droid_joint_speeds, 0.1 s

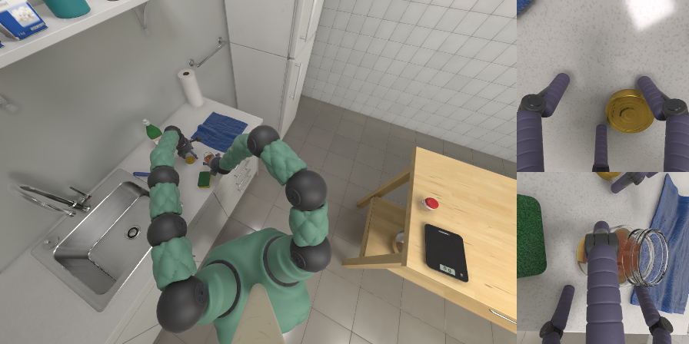R joints -13 45 38 78 -157 24 50, 654 46 44, 67 24 -71, 66 24 71, 85. L joints 3 85 -1 31 -19 57 132, 779 164 17, 15 -7 -99, -78 -62 -8, 79. Torso joints 371. Camera 40 -22 914, 46 -17 -87, -34 -94 0

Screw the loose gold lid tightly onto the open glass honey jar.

[0.00, 0.00, 0.00, 0.00, 0.00, 0.00, 0.00, 0.17, 0.01, -0.11, 0.06, 0.13, -0.09, 0.14, 0.06, 0.22, 0.000]
